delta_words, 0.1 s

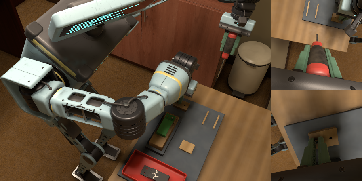R 167 931 718, 1 100 1, 88 0 -48, 8. L 335 734 801, -17 94 -30, -88 -1 48, 29. Base. Camera 1821, 0 77 64, 100 0 0

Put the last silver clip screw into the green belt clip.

R left 1 up 8 near 2 tipaway 0 close 8 L right 0 close 29 B500500500
